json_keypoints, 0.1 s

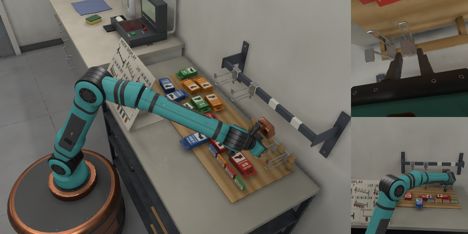R 627 -743 111, 75 -20 -62, 26 97 0, 32. Base. Camera -208 -1056 1031, 51 51 -69, 72 -69 3
{"arm": {"points": [536.6, -719.1, 186.1, 620.3, -768.5, 111.2, 633.8, -718.3, 111.2]}, "base": [0.0, 0.0, 0.000]}

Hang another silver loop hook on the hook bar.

{"arm": {"points": [553.9, -723.7, 170.4, 637.7, -773.1, 95.4, 651.2, -722.9, 95.4]}, "base": [0.1, -0.1, 0.000]}
